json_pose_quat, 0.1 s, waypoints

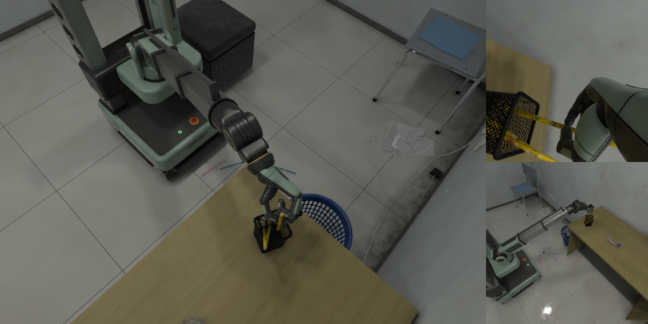R 972 -284 913, 50 -66 -56, 82 58 6, 0, tips 18 36 106, 19 54 108, 6 44 67, -10 41 60. Camera 1054 -527 1624, -32 37 -87, 72 69 3
{"arm": {"position": [0.972, -0.284, 0.913], "rotation": [0.427, 0.418, 0.778, -0.193], "gripper": 0.000, "thumb": [0.018, 0.036, 0.106], "index": [0.019, 0.054, 0.108], "middle": [0.006, 0.044, 0.067], "ring": [-0.010, 0.041, 0.060]}}

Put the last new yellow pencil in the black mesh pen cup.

{"arm": {"position": [0.973, -0.286, 0.884], "rotation": [0.425, 0.419, 0.780, -0.192], "thumb": [0.019, 0.040, 0.105], "index": [0.020, 0.051, 0.106]}}
